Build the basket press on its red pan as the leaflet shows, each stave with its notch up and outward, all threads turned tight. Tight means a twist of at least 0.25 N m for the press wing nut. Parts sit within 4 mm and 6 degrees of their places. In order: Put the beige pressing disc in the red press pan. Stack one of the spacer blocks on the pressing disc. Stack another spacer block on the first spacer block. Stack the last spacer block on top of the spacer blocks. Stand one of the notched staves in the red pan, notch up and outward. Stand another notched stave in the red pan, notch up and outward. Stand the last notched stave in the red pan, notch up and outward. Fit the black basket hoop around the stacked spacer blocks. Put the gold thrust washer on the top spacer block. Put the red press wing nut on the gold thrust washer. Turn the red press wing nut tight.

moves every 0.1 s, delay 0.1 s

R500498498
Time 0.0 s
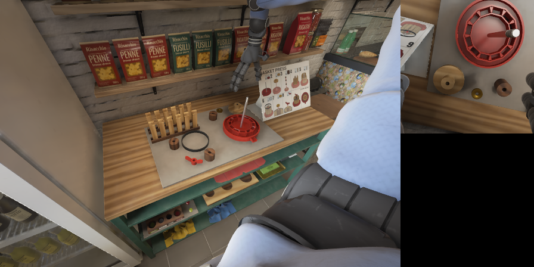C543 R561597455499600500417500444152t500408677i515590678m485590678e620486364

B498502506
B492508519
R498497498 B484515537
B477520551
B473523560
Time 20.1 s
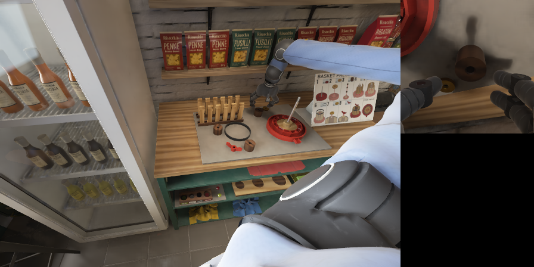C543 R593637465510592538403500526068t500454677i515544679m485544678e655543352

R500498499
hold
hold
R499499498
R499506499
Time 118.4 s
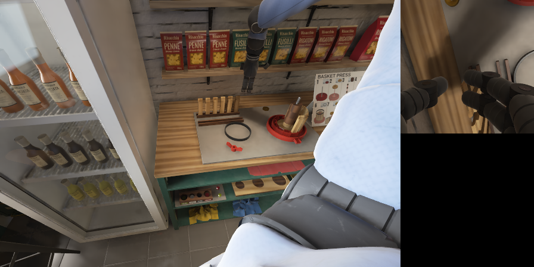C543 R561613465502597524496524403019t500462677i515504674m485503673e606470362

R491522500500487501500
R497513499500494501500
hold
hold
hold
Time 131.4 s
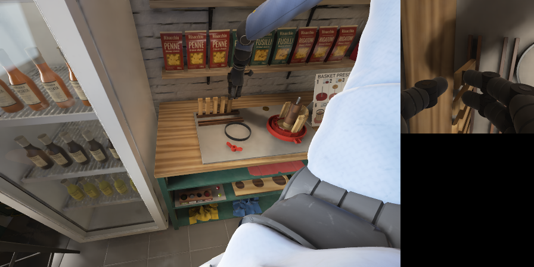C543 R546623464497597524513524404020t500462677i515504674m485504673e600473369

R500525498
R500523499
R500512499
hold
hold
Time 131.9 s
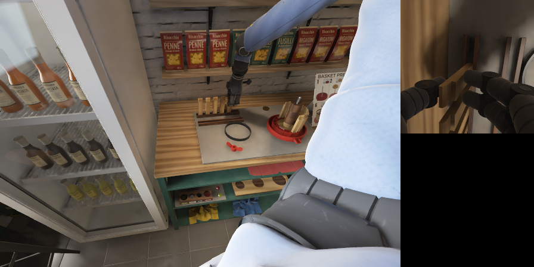C543 R546632463497597525512526404020t500462677i515504674m485504673e600478372

hold
hold
Rt500506500i500494497m500494497
hold
Ri500495497m500494497
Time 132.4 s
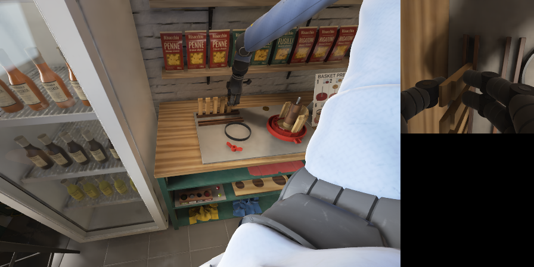C543 R546632464497597525512526404012t500466677i515500672m485500671e600478372

Ri500497497m500497497
Rt500503499i500497497m500497497
Rt500505499i500496497m500496497
Rt500507499i500496497m500495497
Rt500508498i500495496m500494496
Rt500509498i500494496
Rt500510497i500493495m500493495
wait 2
R499487498t500501500i500497497m500497497
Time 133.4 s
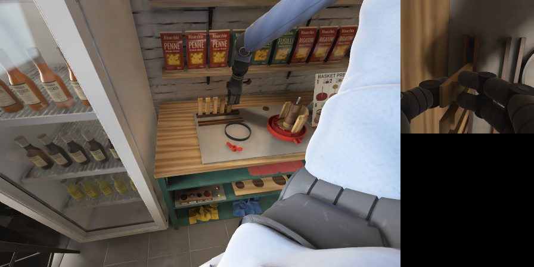C543 R546632464497597526512526404007t500468677i515497668m485497668e600478372

R500475498500502500500i500496497m500496497
R505466498500509500500t500502500i500495496m500495496
R512464497500517500500t500505499i500494496m500494496
R518467498500528500500t500508498i500493495m500493495
R523471499500536500500t500510497i500493495m500493495e495492496
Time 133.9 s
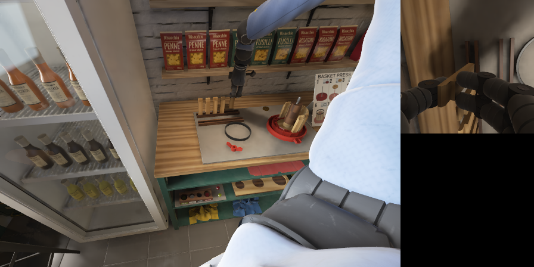C543 R551617463502597526488526404007t500466677i515495666m485495666e602472366

R526476499500540499500
R527479498499541499500
R527482498499541499500t500504499i500499499m500499499
R527485498500541499500t500507499m500498499
R527489498500541499500t500509498i500498499
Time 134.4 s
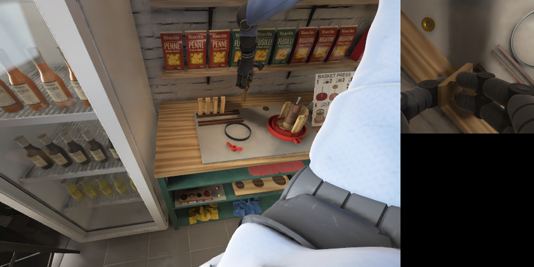C543 R566607463519597516426525438007t500466677i515495666m485495666e600470365

R528493497500541500500t500511498i500496499m500496499
R530497496500541500500t500512497i500495499m500495498
R531500495500541499500m500494497
R532504493499541499500
R533506491500540500500
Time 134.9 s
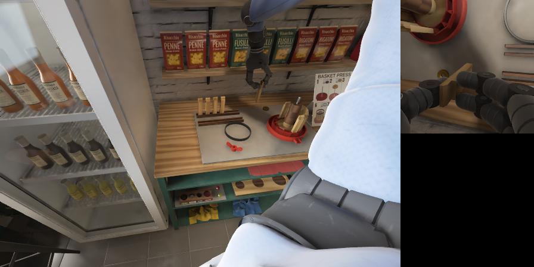C543 R582606460524597498403524507007t500467677i515496667m485496667e603477369

R536509488500540500500e506514507
R538511486500540499500e506511505
R539513483500540499500e510512502
R540517480500536500500e519516499
R532517480500524499500e522517497
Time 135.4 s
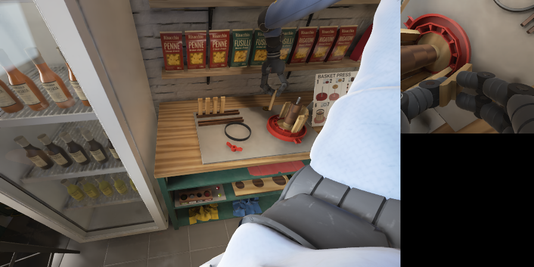C543 R602614452516597482433524570007t500467677i515496667m485496667e612483368

R521515482500512499500e520516498
R509507489500505499500e509510500
Re500505503
hold
R499498499500499500500
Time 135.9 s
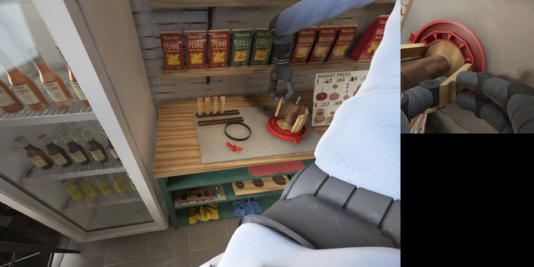C543 R608618448515597481442525578007t500467677i515496667m485496667e618486366

hold
R501499498
R503503497498500501500
R504508496497499502500
R503513497
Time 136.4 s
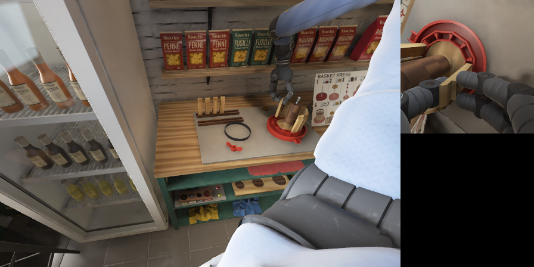C543 R609621447514597478440525576007t500467677i515496667m485496667e618488367

R501515498
R500515498
R499512498
R499506498
hold
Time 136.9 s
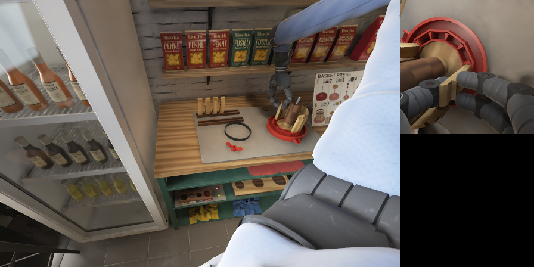C543 R609628447513597478440526576007t500467677i515495667m485496666e619492369

hold
Rt500492500i500506504m500506504
Ri500508505m500508505
hold
Rt500495499i500505503m500505503
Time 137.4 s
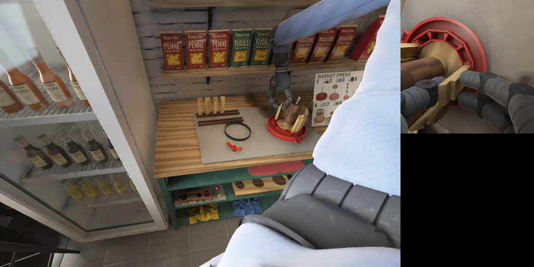C543 R609628447513597478440525576020t500460677i515502671m485502671e619492369

Rt500500499i500502502m500502502
Rt500503500i500501502m500500502
Rt500506500m500500501
Rt500504500m500500501
Rt500501500
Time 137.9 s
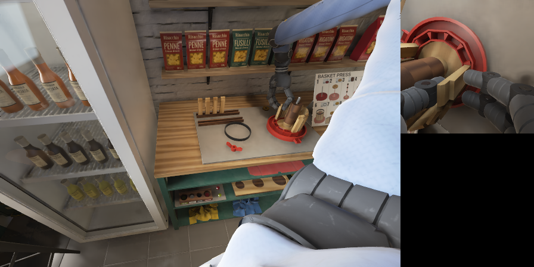C543 R609628447513597478440525576018t500463677i515504674m485504673e619492369

hold
Rt500499500
hold
R500497498
R500487498
R500475498
R497466498500498500500
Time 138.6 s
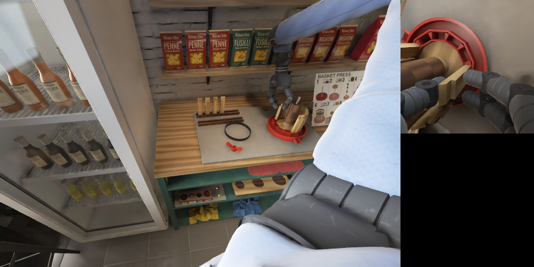C543 R609625447513597478440525576019t500462677i515504674m485504674e619489367

R493463499500494500500e480475497
R483465501500484500500e470469499
R472468503500473500500
R465474504500466500500
R462479504500463500500
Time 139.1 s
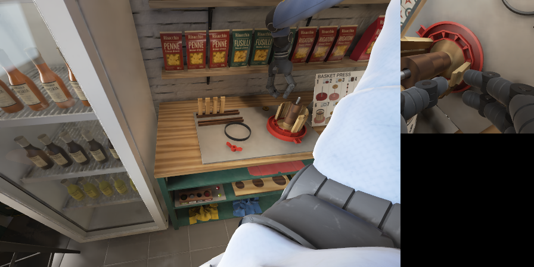C543 R601608449519597483420525555019t500462677i515504674m485504674e606473364

R462482504500462500500e480484498
R462484504500462500500e496496498
R462486505501462501500e501499499
R462490505501462501500e507504500
R462493505500462501500e505504501
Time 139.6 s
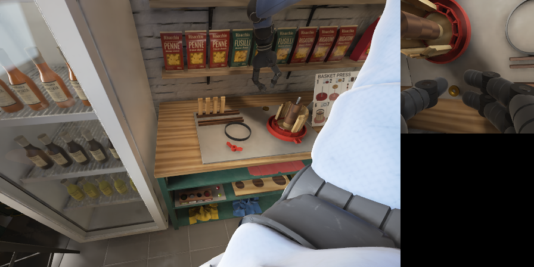C543 R580600452525597501404525489019t500462677i515504674m485504674e602467361

R462498505500462501500
R462501506501462501500
R462506505501462501500e505508505
R463510505500462501500e512518509
R464514506500462502500
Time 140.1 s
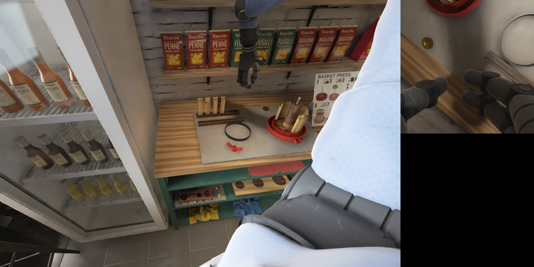C543 R560601457518597517435525428019t500462677i515504674m485504674e603469363

R463517507500461502500
R462519506500462501500
R464523506500463501500
R467527506500466502500
R478526504500477502500
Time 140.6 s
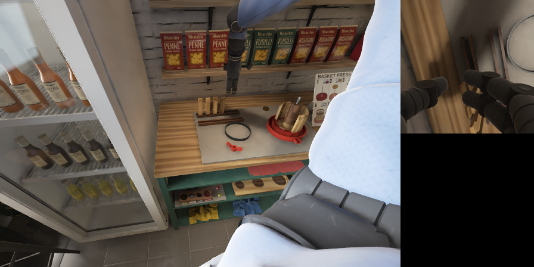C543 R539612461502597523497524403019t500462677i515504674m485504674e599473369

R490522501501488502500
R497512499501495501500
R500503498
R499498498
hold
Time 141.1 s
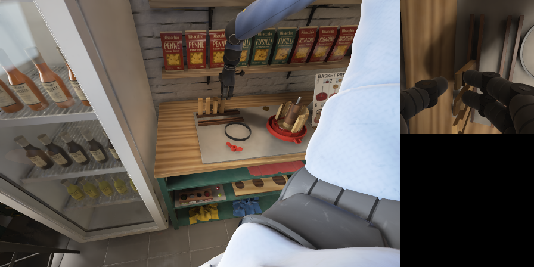C543 R535621462497597524514524404019t500462677i515504674m485504674e598476371

hold
R500506499501501500500
R500513499
R500518499
R500518499501500501500
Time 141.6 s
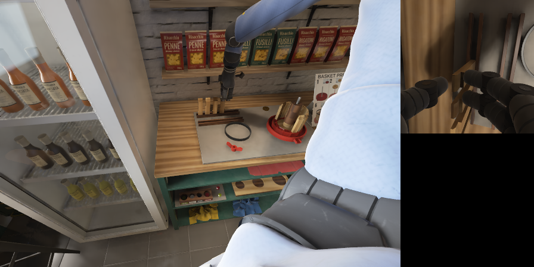C543 R535625462497597525513525404019t500462677i515504674m485504674e598479374

R501517498
R501513498
R499507498
hold
hold
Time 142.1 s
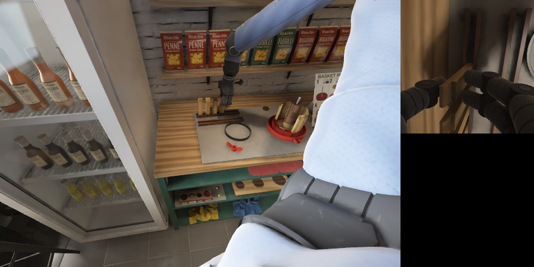C543 R534633462496597525512526404019t500462677i515504674m485504674e598482376

hold
R501498499t500506500i500494497m500494497
hold
Ri500495497m500495497
Ri500497497m500497497
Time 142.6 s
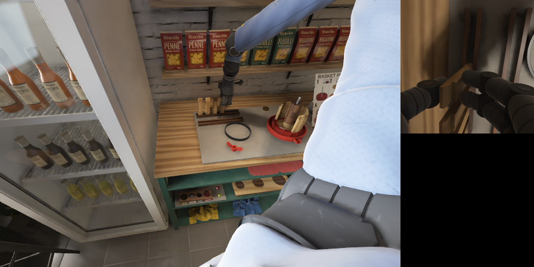C543 R535632462496597525512526404011t500467677i515500672m485500671e598482376

Rt500503499i500497497m500497497
Rt500505499i500497497m500496497
Rt500506499i500496497m500495497
Rt500507499i500494496m500494496
Rt500508499i500493496
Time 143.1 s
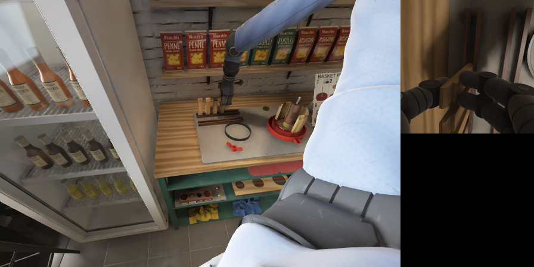C543 R535632462496597525512526404008t500467677i515498669m485498669e598482376

Rt500509498i500492495m500494496
hold
hold
R499487498
R500476498500501500500
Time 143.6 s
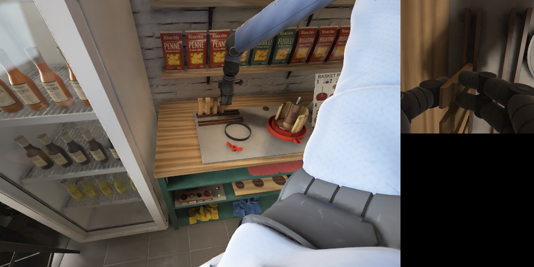C543 R535632462496597525512526404007t500468677i515498669m485497668e599482375

R505467496500507500500
R512464493500515500500t500501499i500496497m500498497
R520465491500525499500
R527469489500533499500t500502498i500495496m500497497
R530473489499537500500t500505498i500494496m500495496
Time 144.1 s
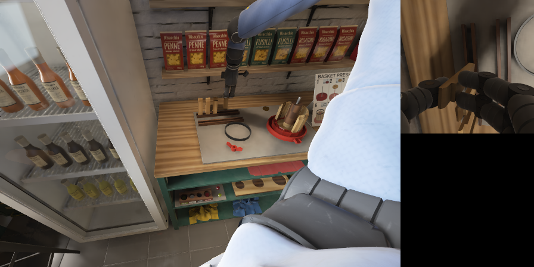C543 R542615460504597526485526404008t500466677i515497668m485496666e603474367

R531477488499539500500t500508498i500493495m500494496
R532482488500539499500t500510498i500493495m500494496
R532487488500539499500
R533492488499539499500t500503501i500498498m500499500e501503502
R535496487499539499500t500505501i500496497e503506503
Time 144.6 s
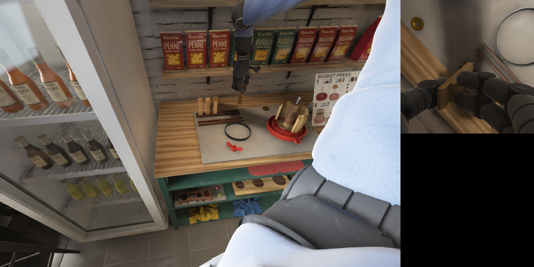C543 R559606454518597517426525437007t500466676i515496667m485495665e607473364

R538501487500539499500t500507500m500498499e509511503
R541505485500538499500t500509499i500494496m500496499e514515503
R545509484500538500500t500511497i500493495m500495497e514513501
R548512482500538500500t500510497m500494496e511507498
R549516481500535499500e515510497
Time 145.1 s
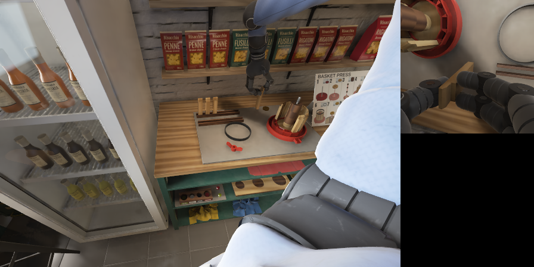C543 R581609446524597500403524501007t500467678i515496666m485496667e615477361

R547517482500529499500e512507497
R537517485499519500500e508505498
R524512489500509499500e508507499
R511506494500503499500e505508502
hold
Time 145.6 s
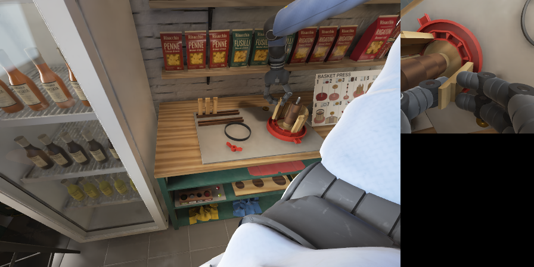C543 R600619438522597491410524537007t500466677i515496666m485495666e621480358

hold
hold
R502504497501497498500
R504509496501495497500
R503513496
